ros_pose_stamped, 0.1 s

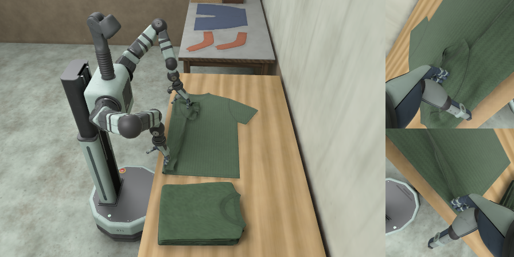R 288 -209 55, -57 1 -82, 82 -1 -57, 81, tips 12 -10 103, 18 89 104, 3 89 106, -11 91 102. L 367 229 41, -33 0 -94, -94 1 33, 81, tips 13 10 103, 18 -89 104, 4 -89 105, -11 -90 102. Base. Camera 537 -1233 1188, -5 74 -67, 100 6 -1
right_pose: {position: {x: 0.2878, y: -0.2090, z: 0.0550}, orientation: {x: -0.678, y: -0.672, z: 0.210, w: 0.213}}
right_gripper: {position: 0.0806}
right_thumb: {thumb_x: 0.0124, thumb_y: -0.0100, thumb_z: 0.1033}
right_index: {index_x: 0.0178, index_y: 0.0890, index_z: 0.1043}
right_middle: {middle_x: 0.0034, middle_y: 0.0889, middle_z: 0.1056}
right_ring: {ring_x: -0.0107, ring_y: 0.0905, ring_z: 0.1023}
left_pose: {position: {x: 0.3667, y: 0.2294, z: 0.0410}, orientation: {x: 0.694, y: -0.700, z: -0.119, w: 0.120}}
left_gripper: {position: 0.0806}
left_thumb: {thumb_x: 0.0126, thumb_y: 0.0103, thumb_z: 0.1033}
left_index: {index_x: 0.0179, index_y: -0.0890, index_z: 0.1041}
left_middle: {middle_x: 0.0036, middle_y: -0.0895, middle_z: 0.1055}
left_ring: {ring_x: -0.0106, ring_y: -0.0901, ring_z: 0.1021}
base: {forward: 0.0000, left: 0.0000, turn_left: 0.000}

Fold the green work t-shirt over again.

right_pose: {position: {x: 0.2947, y: -0.2093, z: 0.0530}, orientation: {x: -0.678, y: -0.672, z: 0.210, w: 0.213}}
right_thumb: {thumb_x: 0.0124, thumb_y: -0.0103, thumb_z: 0.1037}
right_index: {index_x: 0.0177, index_y: 0.0887, index_z: 0.1048}
right_middle: {middle_x: 0.0034, middle_y: 0.0891, middle_z: 0.1056}
right_ring: {ring_x: -0.0106, ring_y: 0.0905, ring_z: 0.1024}
left_pose: {position: {x: 0.3765, y: 0.2293, z: 0.0394}, orientation: {x: 0.694, y: -0.700, z: -0.119, w: 0.120}}
left_thumb: {thumb_x: 0.0127, thumb_y: 0.0105, thumb_z: 0.1035}
left_index: {index_x: 0.0178, index_y: -0.0894, index_z: 0.1044}
left_middle: {middle_x: 0.0037, middle_y: -0.0892, middle_z: 0.1053}
left_ring: {ring_x: -0.0106, ring_y: -0.0895, ring_z: 0.1026}
base: {forward: 0.0001, left: 0.0000, turn_left: 0.000}
